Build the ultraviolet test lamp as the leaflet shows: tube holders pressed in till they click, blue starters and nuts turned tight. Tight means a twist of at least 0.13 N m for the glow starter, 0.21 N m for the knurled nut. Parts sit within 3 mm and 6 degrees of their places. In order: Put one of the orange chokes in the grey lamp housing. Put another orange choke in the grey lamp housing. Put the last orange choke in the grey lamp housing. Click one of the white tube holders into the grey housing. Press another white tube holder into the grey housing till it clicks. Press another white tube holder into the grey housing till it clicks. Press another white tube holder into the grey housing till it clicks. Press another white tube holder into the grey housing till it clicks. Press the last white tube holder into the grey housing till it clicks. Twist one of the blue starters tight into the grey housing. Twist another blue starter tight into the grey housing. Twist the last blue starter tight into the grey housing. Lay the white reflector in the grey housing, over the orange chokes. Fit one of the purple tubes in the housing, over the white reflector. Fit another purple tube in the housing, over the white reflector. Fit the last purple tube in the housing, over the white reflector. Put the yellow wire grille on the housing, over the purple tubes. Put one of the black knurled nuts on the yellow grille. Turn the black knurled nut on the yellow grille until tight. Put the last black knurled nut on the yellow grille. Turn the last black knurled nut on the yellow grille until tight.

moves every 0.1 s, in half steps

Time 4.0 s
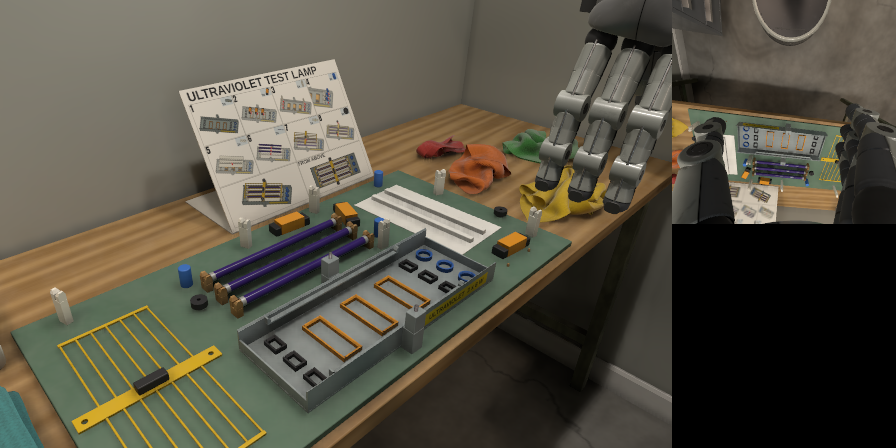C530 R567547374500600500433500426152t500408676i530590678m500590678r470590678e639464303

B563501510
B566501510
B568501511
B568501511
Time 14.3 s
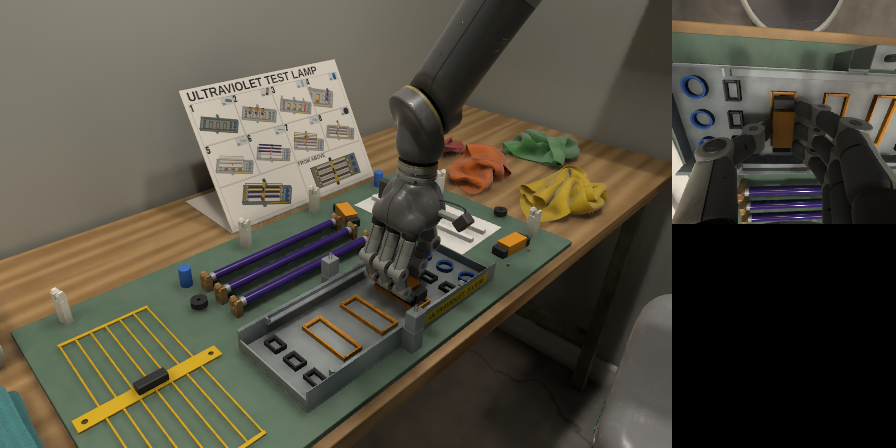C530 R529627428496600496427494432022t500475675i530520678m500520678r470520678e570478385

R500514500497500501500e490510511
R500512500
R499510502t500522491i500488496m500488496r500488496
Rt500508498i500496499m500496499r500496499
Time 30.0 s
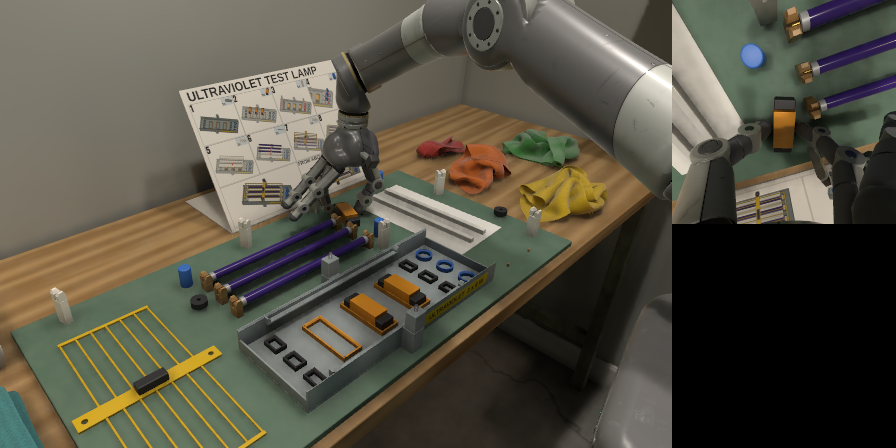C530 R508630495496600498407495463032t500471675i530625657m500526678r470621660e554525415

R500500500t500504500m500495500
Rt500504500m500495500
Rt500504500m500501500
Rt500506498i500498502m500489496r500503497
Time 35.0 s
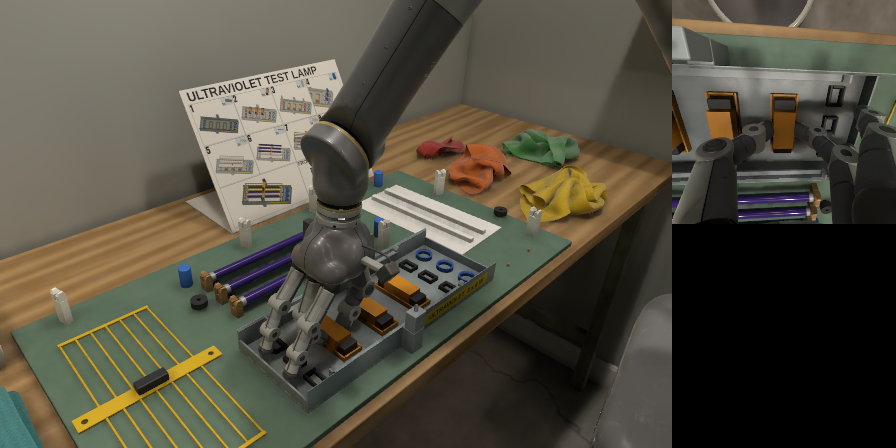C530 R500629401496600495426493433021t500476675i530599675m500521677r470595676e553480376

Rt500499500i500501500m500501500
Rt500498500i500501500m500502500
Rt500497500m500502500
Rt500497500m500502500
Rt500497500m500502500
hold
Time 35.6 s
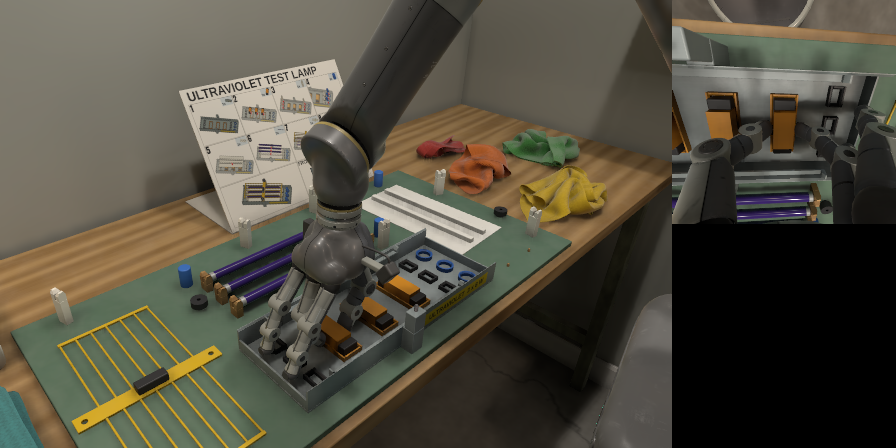C530 R500630401496600495426493433031t500471675i530600675m500525678r470595676e553480376

Rt500499500i500502499m500502500r500502499
Ri500513492m500502500r500514492
Ri500518488m500502500r500520488
Rt500499501i500517488r500520488
Ri500511491m500501500r500515490
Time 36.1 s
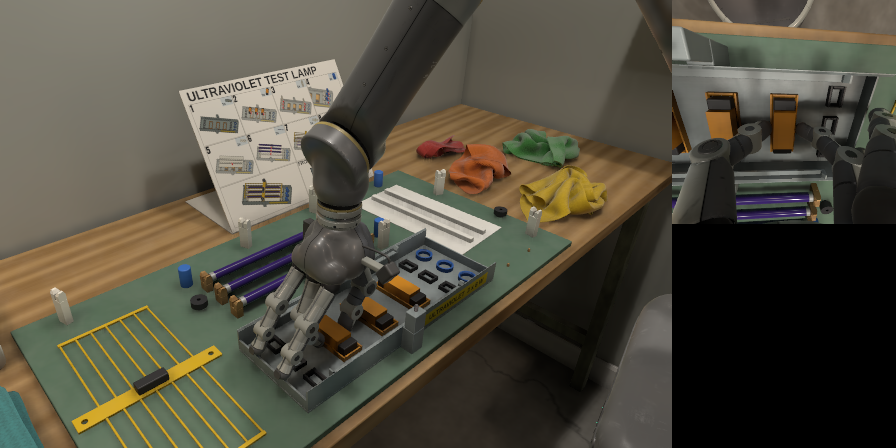C530 R500629401496600495426493433033t500471675i530616664m500527678r470614665e553480376

R500498500i500508493r500509493
R500488500r500505495
R502474501i500504497r500504497
R502452501
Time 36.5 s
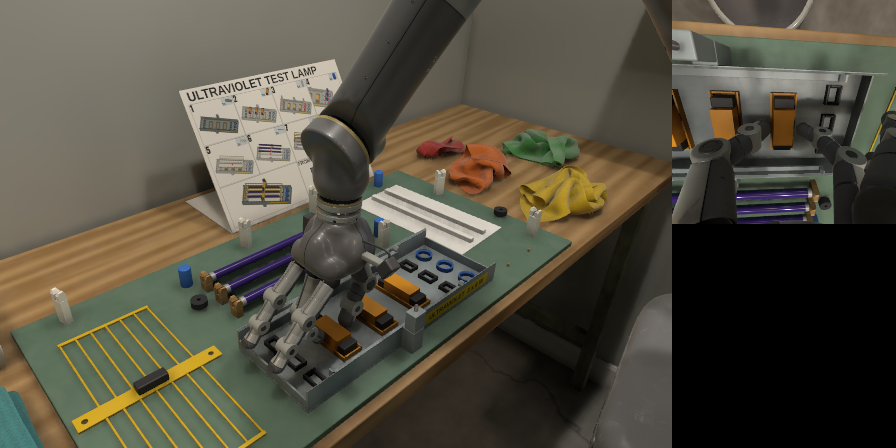C530 R500627401496600495426493433034t500470676i530624657m500528678r470623658e554478374

R503436504498502499500
R508434520498514499500
R515444541500528500500t500504500m500496500
R526464572500548500500t500507498i500499501m500490497r500498501
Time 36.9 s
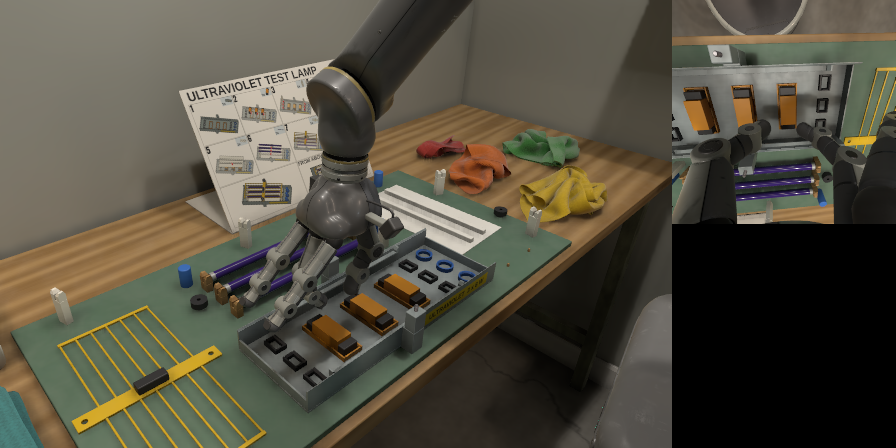C530 R502613405495600495420493441033t500471676i530625657m500527678r470625657e561472369

R534482596500564500500t500503500i500500499m500497500r500499500
R540496610500572500500t500508498i500499501m500490497r500498501
R543500617500576500500t500515495i500496504m500479492r500495504
R543500617500578500500t500502500i500502498m500497500r500501500
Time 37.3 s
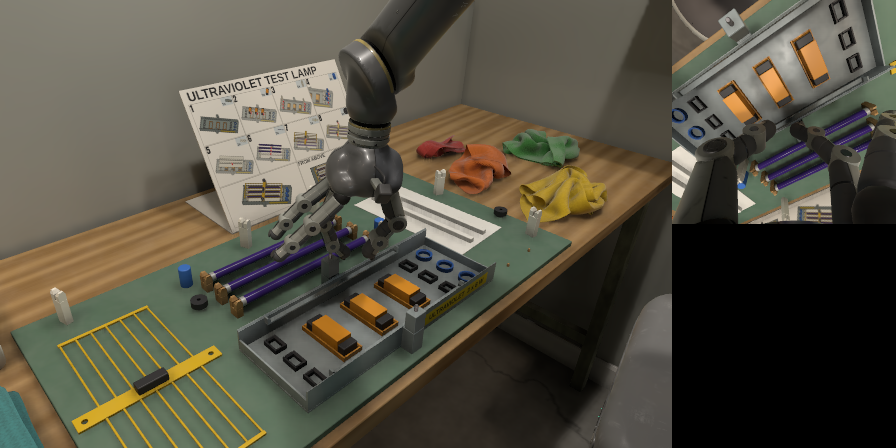C530 R511611429493600498401493491011t500480674i530622660m500514674r470622659e562475374

R544500615502580501500t500495502i500503497m500510504
R543500617502578501500r500503497
R541500613503576499500r500501499
R536506600503566499500r500501499
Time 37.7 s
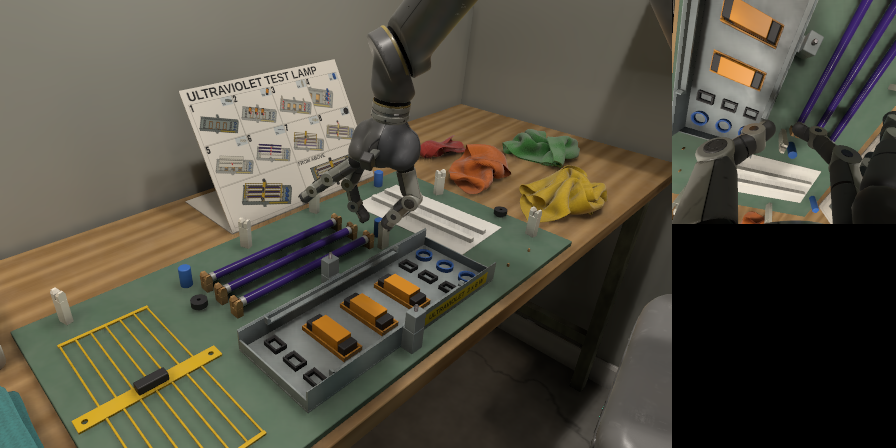C530 R520611455494600503414493550023t500476676i530624657m500522678r470622659e560481383

R530510578503552499500r500504496
R519510550502534501500r500504497
R508508524502516501500t500499500
R503504508503506499500r500502498
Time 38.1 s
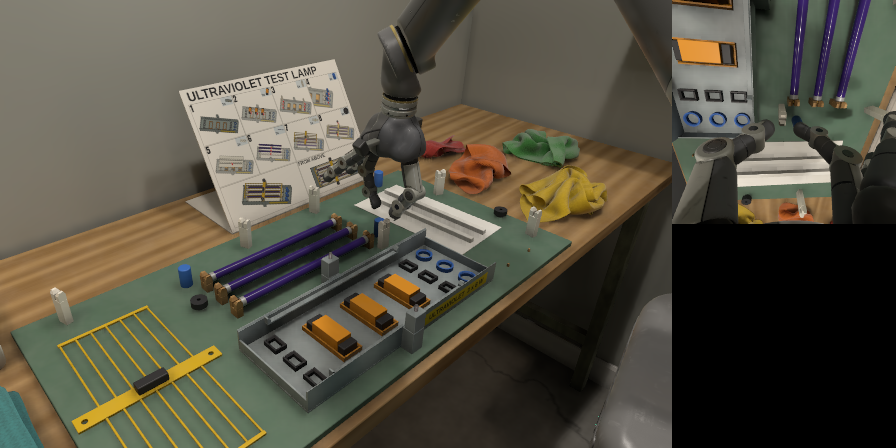C530 R525613467495600504432493573025t500475676i530625657m500523678r470624657e557486389

R501502503
hold
hold
hold
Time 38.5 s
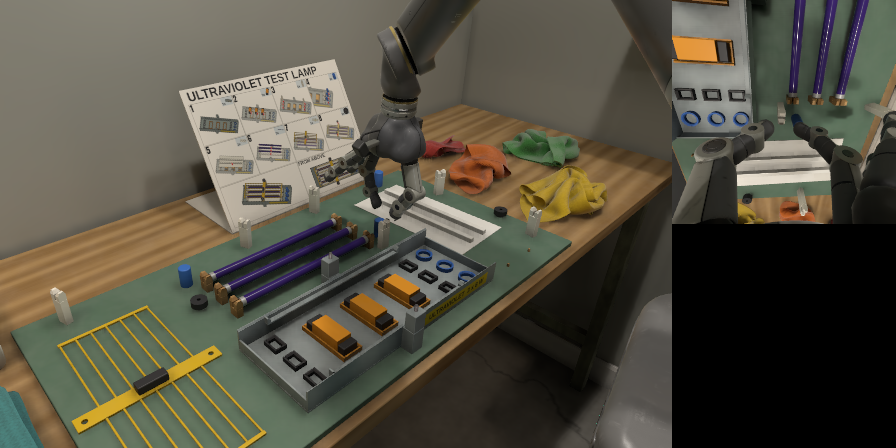C530 R525613468495600505432493573026t500474676i530625657m500523678r470625656e557487389

hold
R499506497
R500516500
R500528500
R500538500
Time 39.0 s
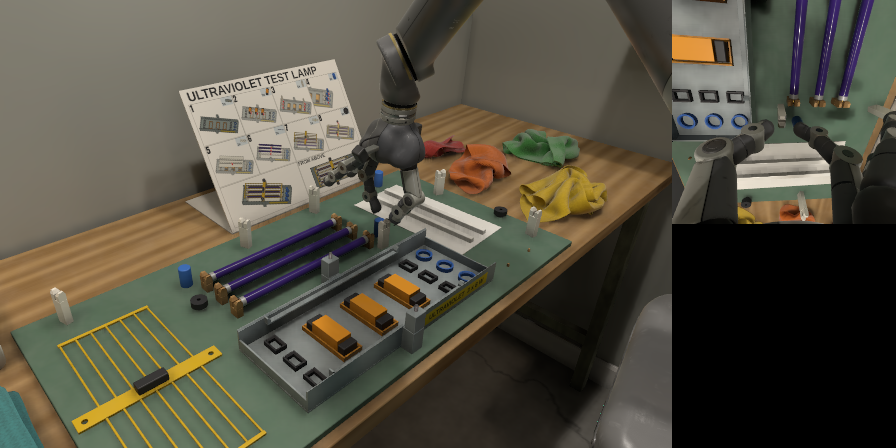C530 R525617468495600505432493573026t500474676i530625657m500523678r470625656e556488390

R500540500
R500536500t500504500m500496500
R500524500t500505500m500495500
R501512498m500495500
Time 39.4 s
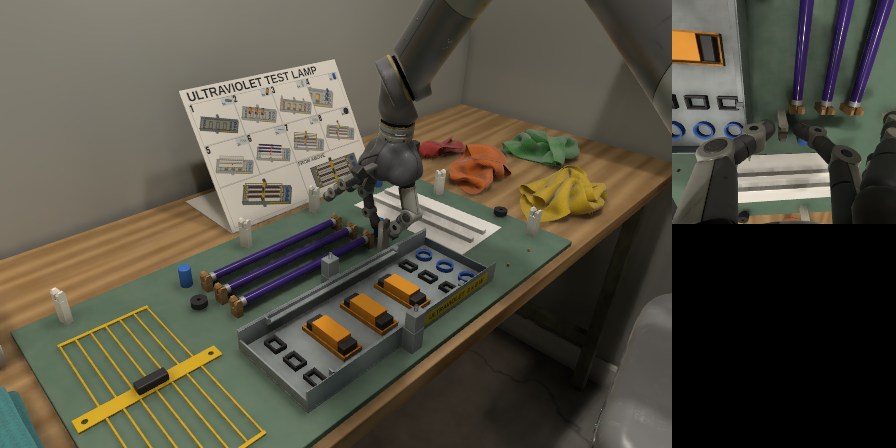C530 R525624468495600505432493573021t500477676i530625657m500521678r470625656e555491393

R501504498t500505500m500495500
Rt500505500m500495500
Rt500505500m500495500
Rt500505500m500495500
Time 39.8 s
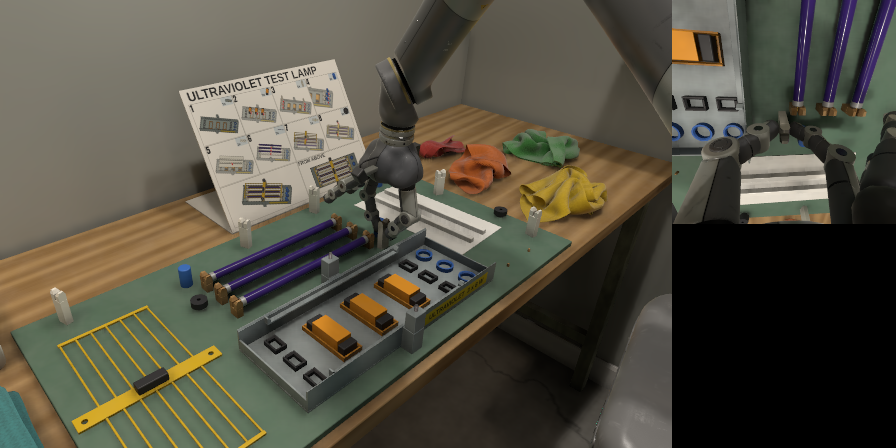C530 R525625467495600505432493573010t500482676i530625657m500515678r470625656e555492393

Rt500504498i500499501m500492497r500499501
Rt500514493i500494505m500476488r500494505
R500498500t500524487i500493506m500462477r500493506
R500490500t500527485i500492506m500459473r500493506
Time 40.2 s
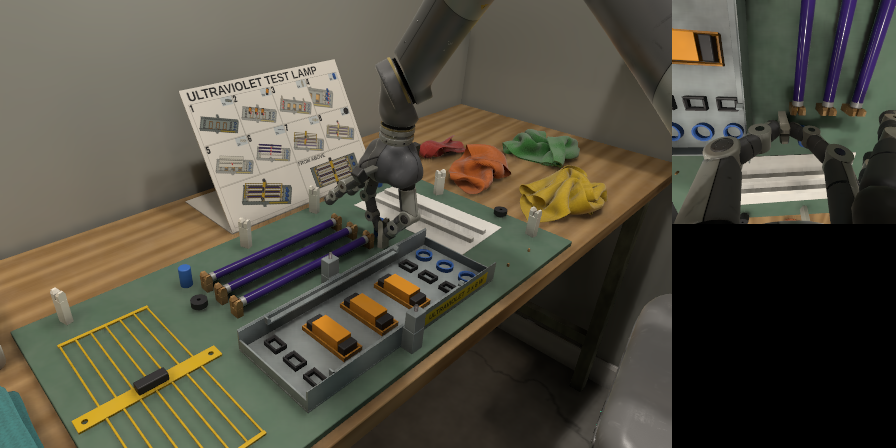C530 R525625467495600505432493573006t500484675i530620661m500513677r470621660e555492393

R500478500t500527486i500492506m500459474r500492506
R501462498500498500500i500492506r500492506
R503448495500490500500i500492505r500492506
R511450483500474500500i500492505r500492505
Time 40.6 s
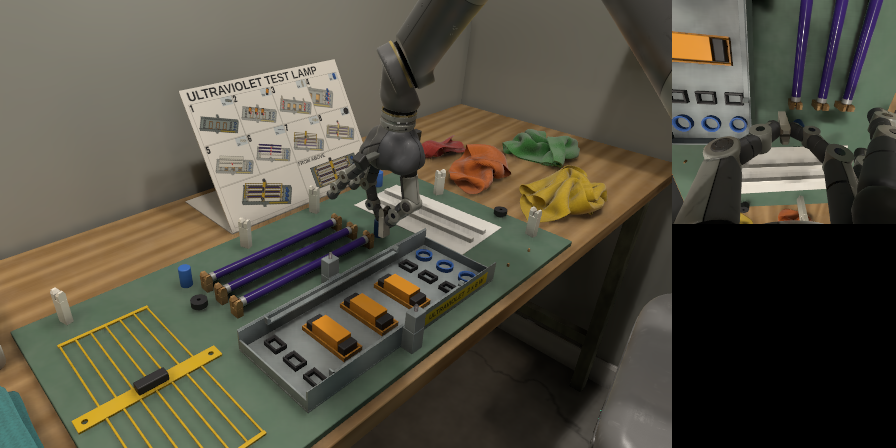C530 R525617467495600505429493571005t500485674i530611668m500513677r470612667e557487390

R519460472500456500500i500492505r500492505
R527476460500434500500i500492505r500493504
R532490451500418500500i500492505r500493504
R535498446498412499500
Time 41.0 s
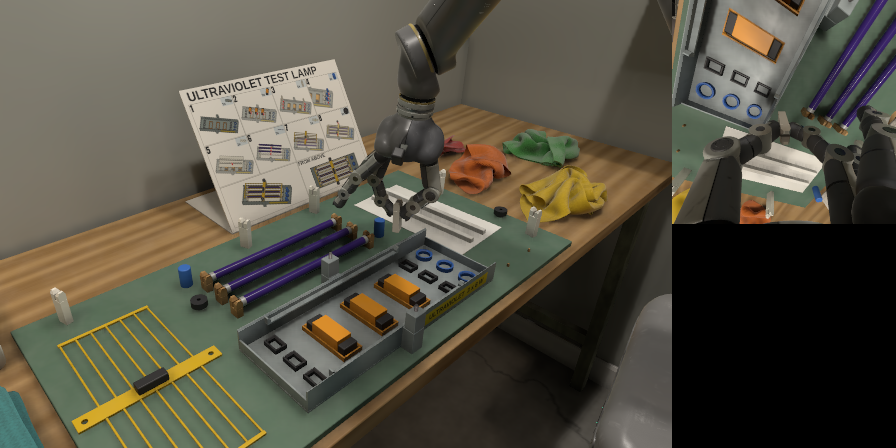C530 R531611458493600503405492530005t500485674i530601674m500513677r470603673e567480386

R535500446498408499500e542480488
R535500446498408499500r500497501e539482486
R534502448498412499500e538484488
R530512455498424499500r500498501e530490495
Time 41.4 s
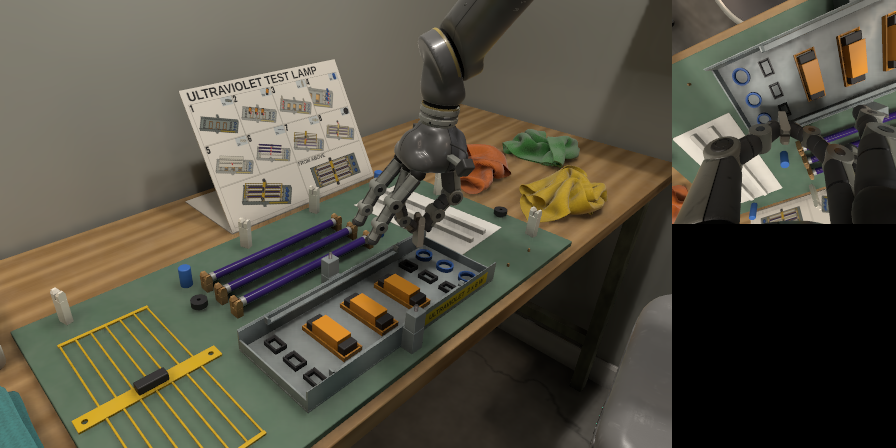C530 R539611446493600498408493461005t500485674i530598675m500513677r470598675e576475383

R524522463498438499500r500497501e519496503
R515530476498460499500
R506536488500480500500
R505532496500492500500
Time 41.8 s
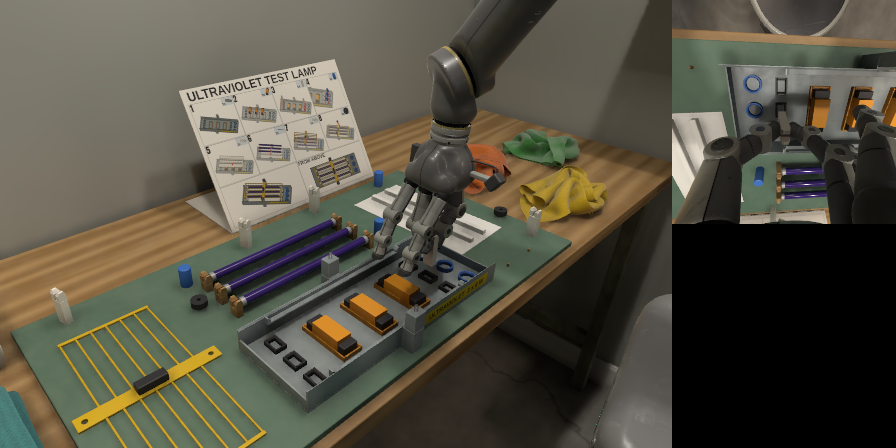C530 R542617440494600495426493433005t500485674i530598676m500513677r470595676e579476385

R503520499
R500508500
hold
hold
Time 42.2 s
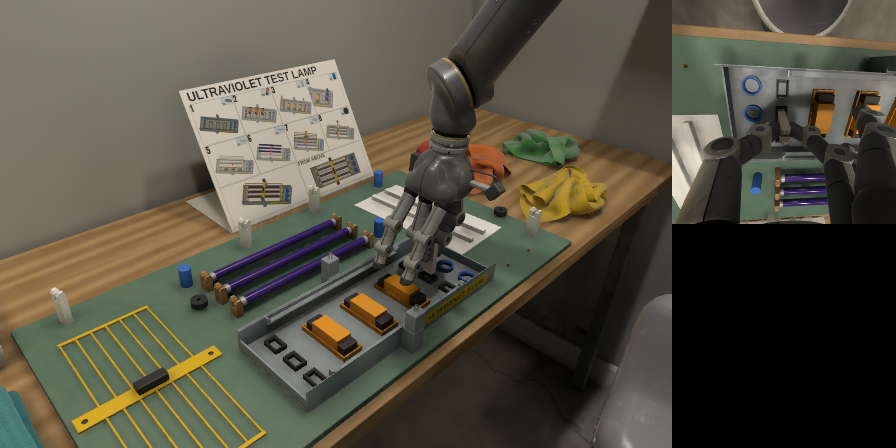C530 R542620440495600495427493432005t500485674i530598676m500513677r470595676e578477386

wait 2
R500504500497500501500
R501508503496500503500
R501514503495500504500
R499516502
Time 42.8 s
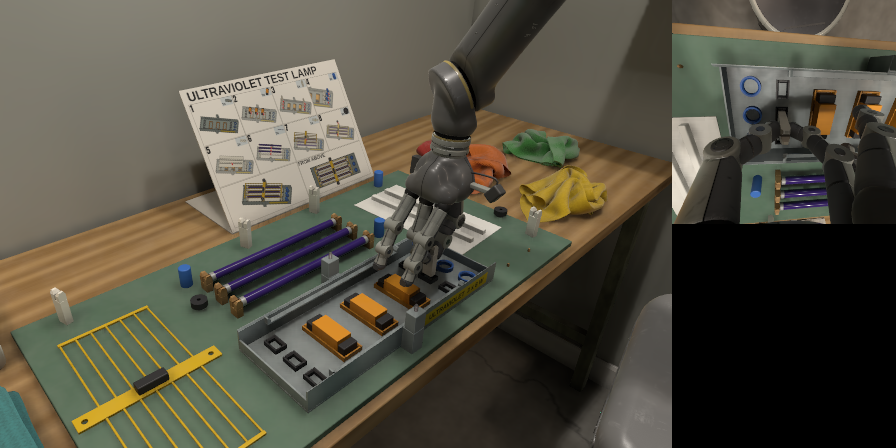C530 R543621440493600493427490432005t500485674i530598676m500513677r470595676e579479389

R499518502499498502500
R500518500
R501520498
R501518498
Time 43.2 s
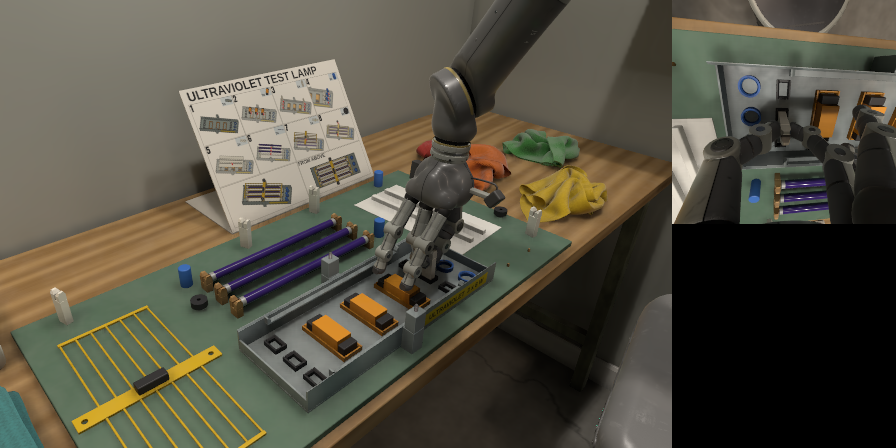C530 R542624441492599492428489432005t500485674i530598676m500513677r470595676e579480391

hold
R498512499
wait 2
R500508500
R500502500
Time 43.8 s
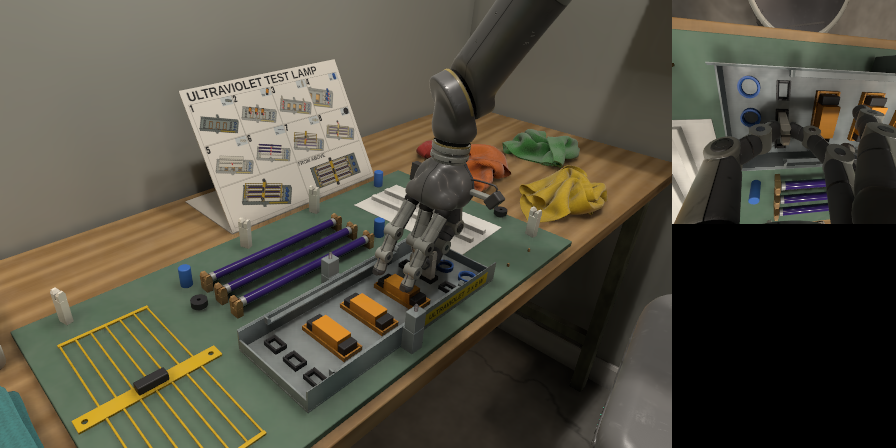C530 R542624441492599492428489432005t500485674i530598676m500513677r470595676e579480391

R498498499
R498496499
R500496500
R500496500
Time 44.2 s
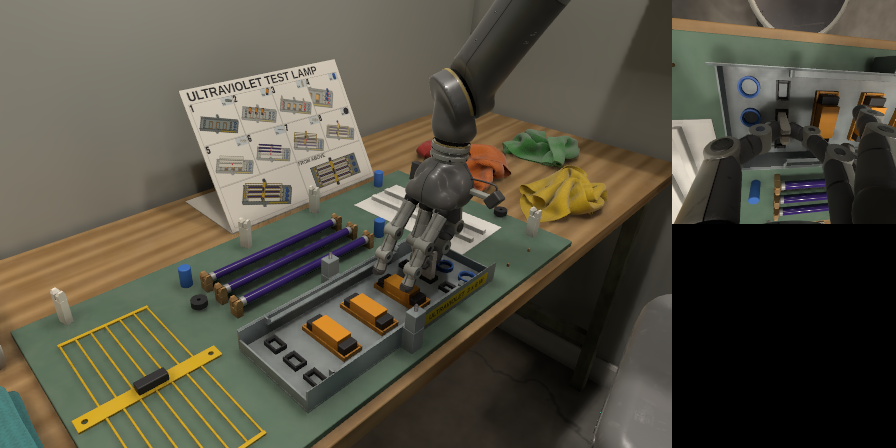C530 R542624441492599492428489432005t500485674i530598676m500513677r470595676e579480390

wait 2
R500500500
R500504500t500520490m500468482
Rt500507497m500488495
Rt500499500m500501500
Rt500498500m500502500
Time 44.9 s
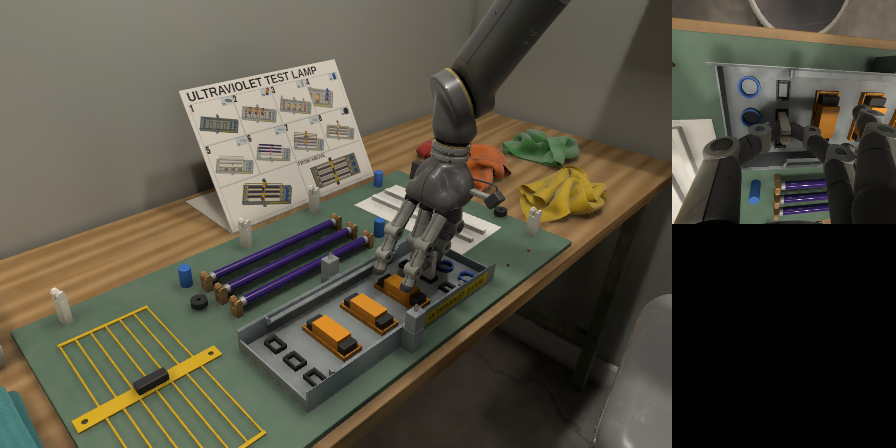C530 R542624441492599492428489432007t500484674i530598676m500514677r470595676e579480391

Rt500497500m500502500
R498502499t500497500m500502500
hold
hold
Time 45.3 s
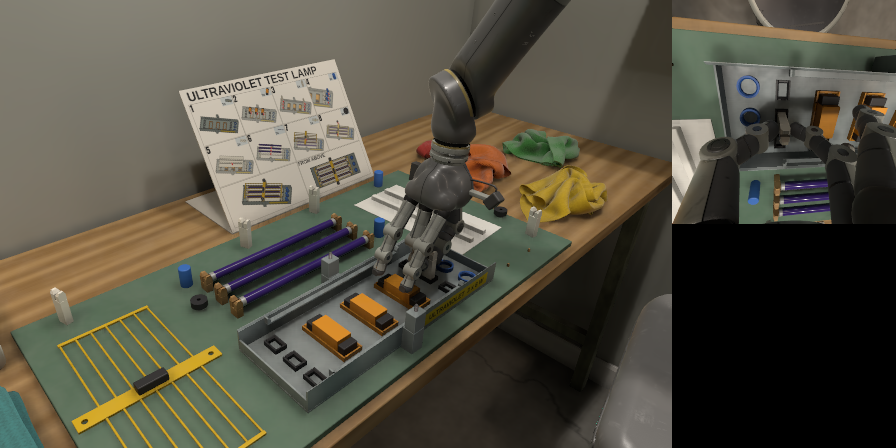C530 R542625441492599492428489432014t500480675i530598676m500517678r470595676e579480391

hold
Ri500512493m500502500r500514493
R500498500t500499501i500516491r500517491
R500488500t500498501i500515490m500502500r500517490
R500476500i500512491r500516489
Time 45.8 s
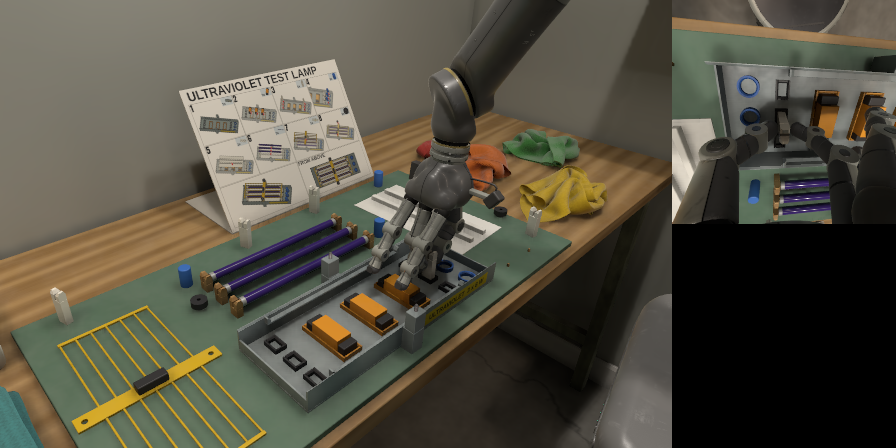C530 R542624441492599492428489432016t500479675i530612667m500519678r470610668e580480390

R500456500i500511491r500513490
R495442502i500509492r500509493
R474444507500498500500i500506495
R450456515500494500500t500496500m500504500r500503497
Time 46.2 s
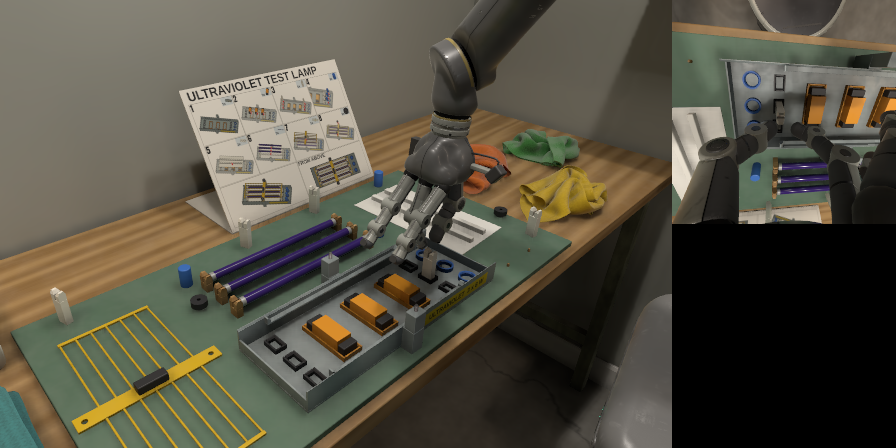C530 R541614441492599493428489432017t500479675i530622659m500519678r470622659e581475384

R422476525501492498500
R400494532501490498500
R390502535501488498500
R387506536500488500500
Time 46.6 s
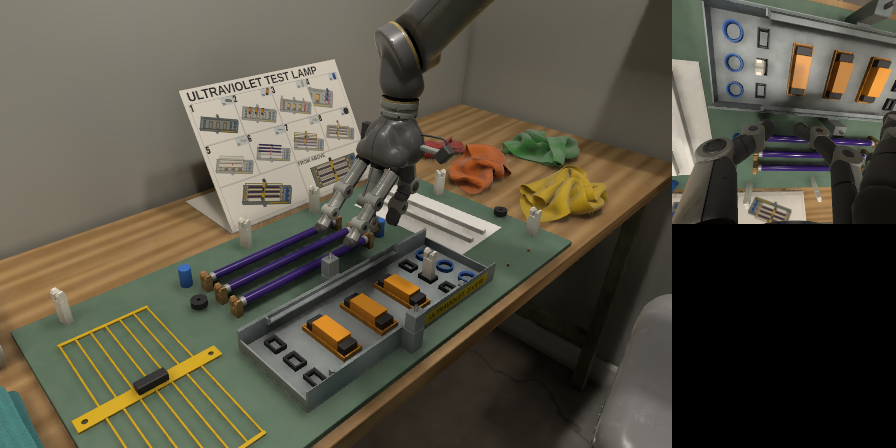C530 R519609448494600492434490426025t500475675i530624657m500523678r470624657e571481390

R385508535502486501500
R385508535503486499500
R384506537503488499500
R385506535502488501500
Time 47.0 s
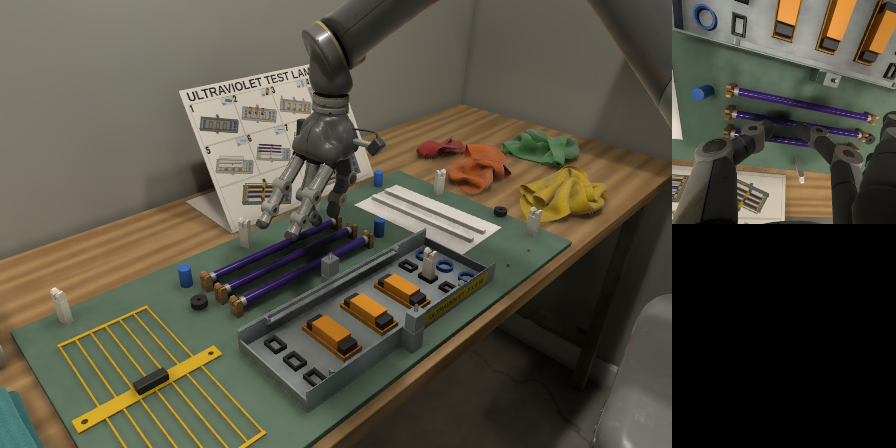C530 R497611455495600492441491420025t500475675i530624657m500523678r470624657e556495398

R392506535504488502500
R398506533504488502500
R411506529504490502500
R425506524502492501500
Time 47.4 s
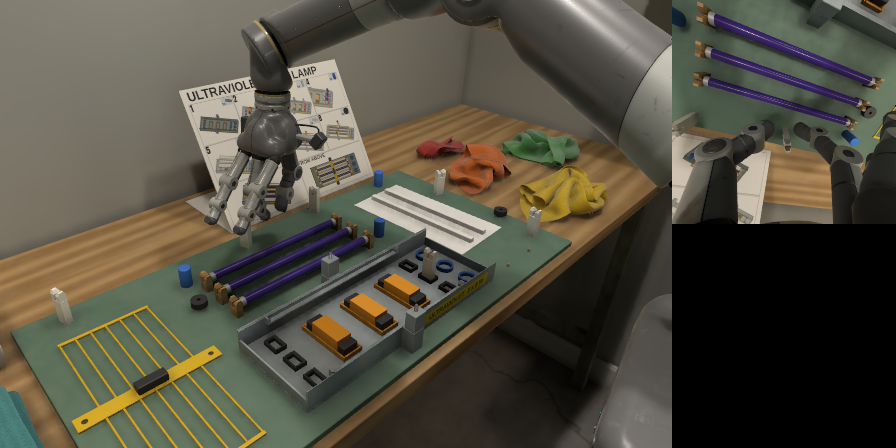C530 R471612463496600493449492415025t500475675i530624657m500523678r470625657e542514402

R434504523502494501500
R448504518504494502500
R464502513
R483498507502498501500
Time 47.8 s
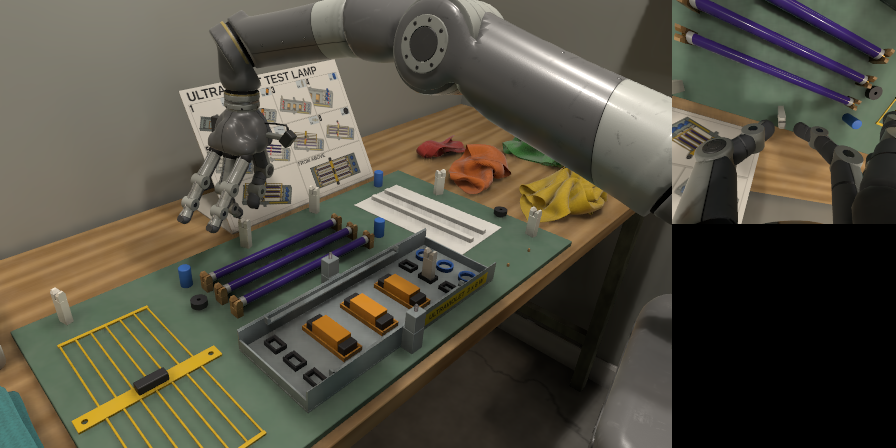C530 R459613466496600493452492412025t500475675i530624657m500523678r470625657e532531403

hold
R499500502
hold
R500500500
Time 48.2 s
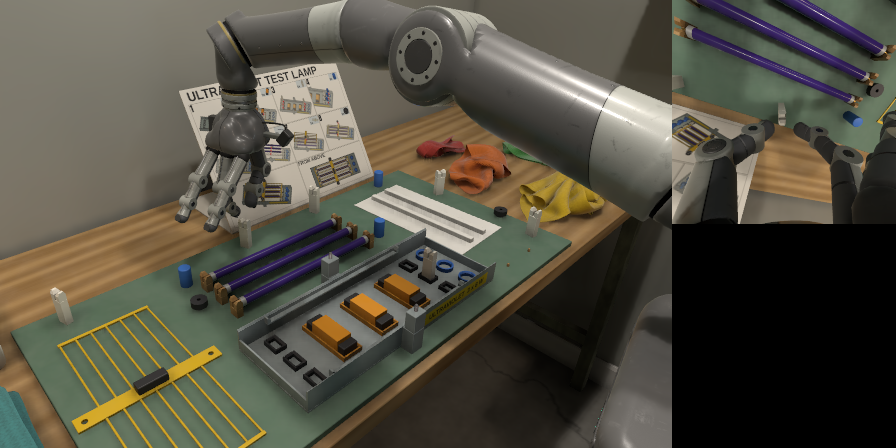C530 R459613467496600494453493412025t500475675i530624657m500523678r470625657e531533403

hold
hold
R500506500
R500516500500498500500
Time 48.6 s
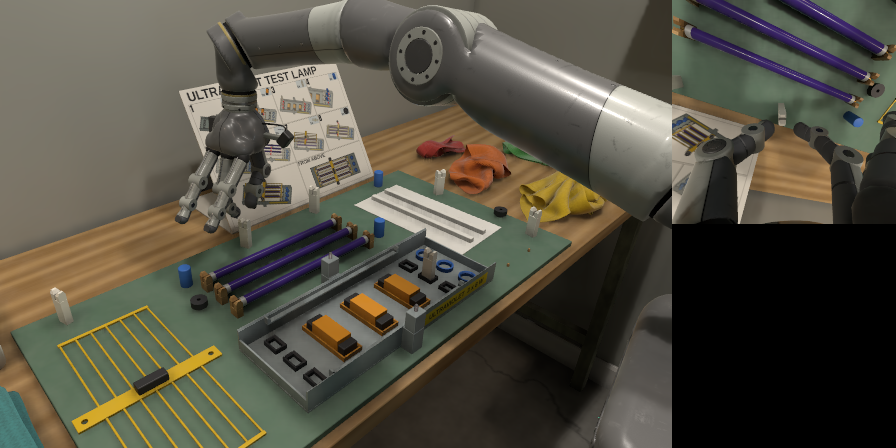C530 R459614467496600494453493412025t500475675i530624657m500523678r470625657e531533403

R499528497
R499538497500498500500
R500540500
R500536500t500503500m500497500
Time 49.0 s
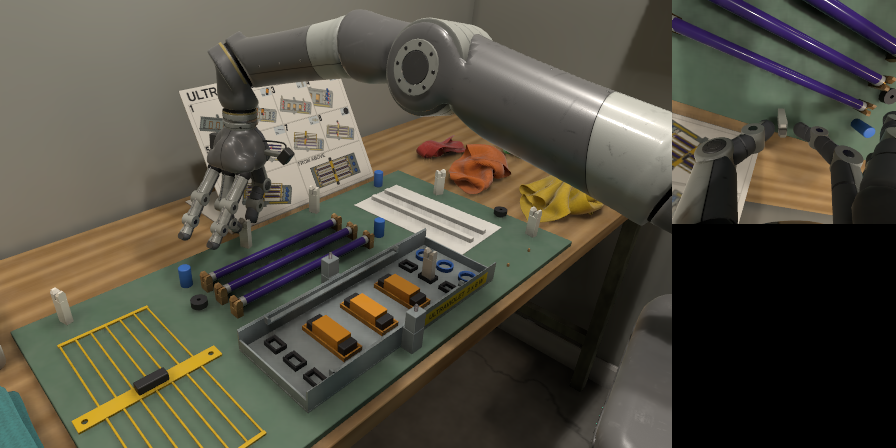C530 R459622467497600493454493411025t500475675i530624657m500523678r470625657e531536403

R500524500t500504500m500496500
R500514500m500496500
Rt500504500m500496500
Rt500504500m500496500
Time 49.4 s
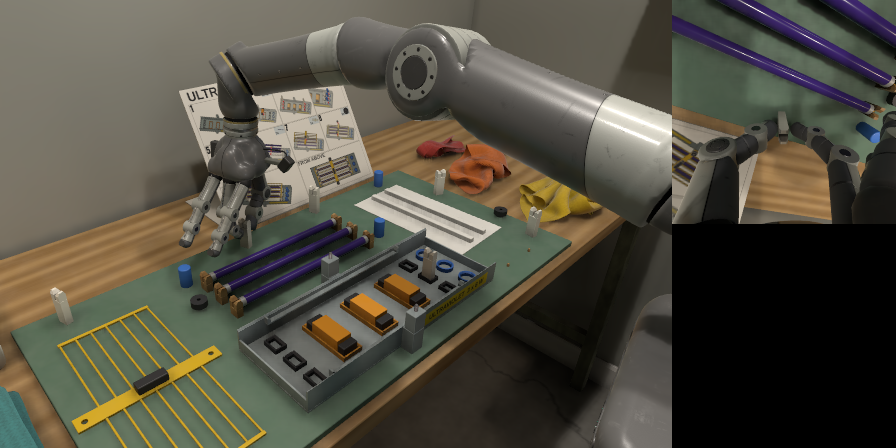C530 R459625467497600494454493411016t500479675i530624657m500518678r470625657e531538404

Rt500504500m500496500
Rt500504500m500496500
Rt500504500m500496500
Rt500499500m500500501
Rt500510496i500497503m500483493r500496503
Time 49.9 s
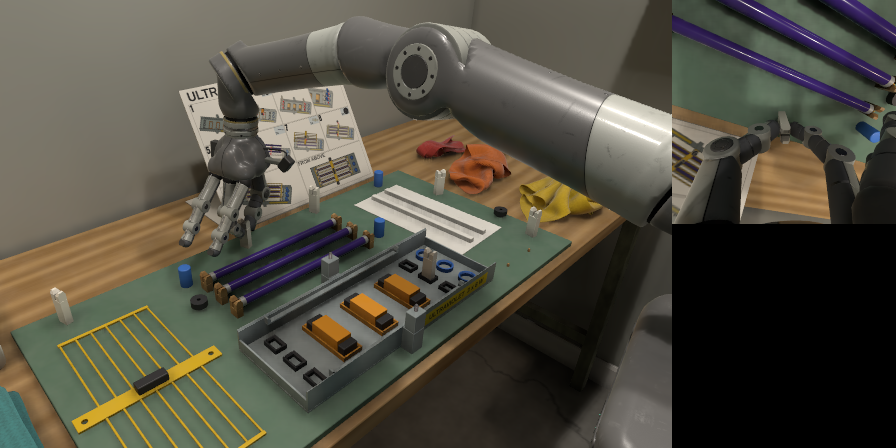C530 R459624467496600494454493411010t500482676i530624657m500515679r470624657e531537404

R500492500t500520490i500493506m500467482r500493506
R500482500t500528485i500493506m500459474r500492506
R500464500i500492506m500461475r500492506
R501444498t500527486i500492506m500460475r500492506
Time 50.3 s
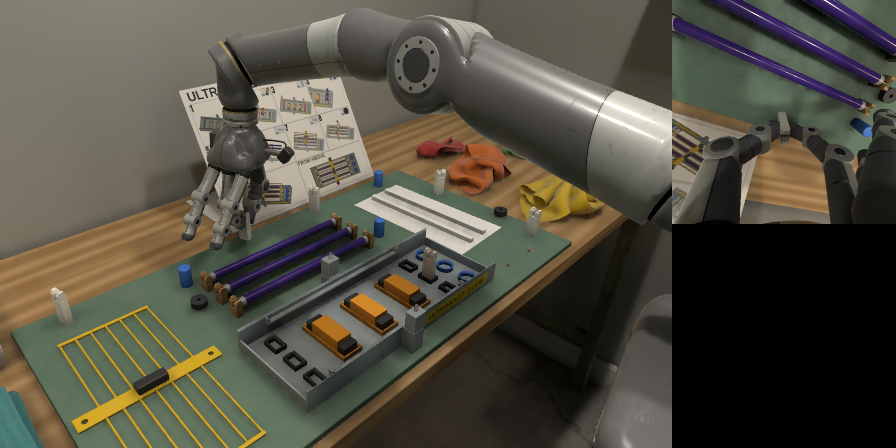C530 R459619467496600494454493411005t500484674i530616664m500513677r470615664e531535403

R504434488500502500500i500492506r500492505
R510436471498504499500i500492505r500492505
R515452454498506499500i500492505r500492505
R518474439500508500500i500493504r500492505
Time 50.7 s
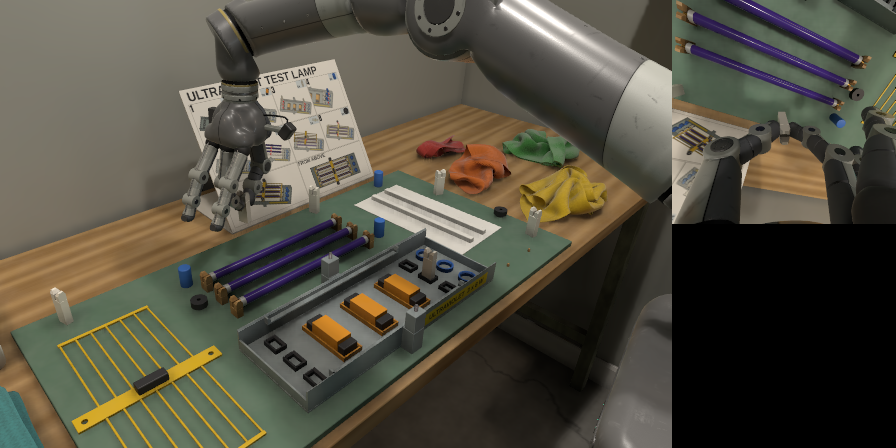C530 R461607459496600494451493413005t500485674i530606671m500513677r470605671e535520400

R521486432500510500500i500493504r500492505
R525492421498512499500r500491504
R528496406498514499500
R530498394500514500500i500497501r500496502
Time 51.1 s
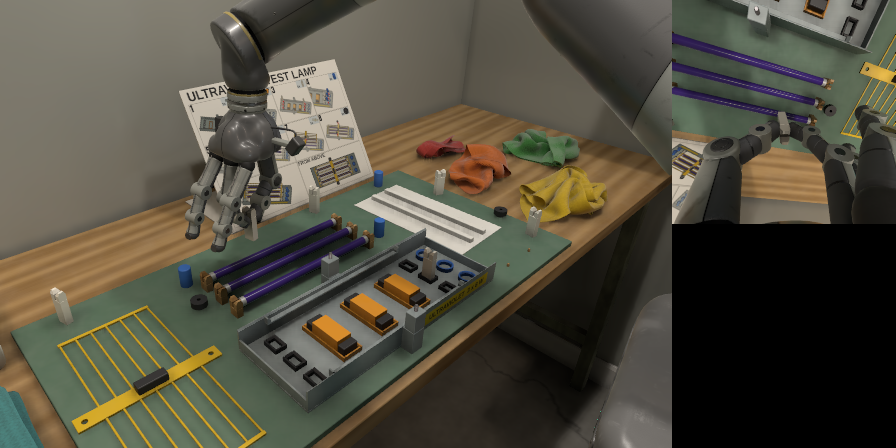C530 R466606440495600494443493418005t500485674i530600674m500513677r470595676e542500392

R533498389498514499500
R536500386498516499500i500497501
R534500385498516499500i500496501
R534502387498516499500
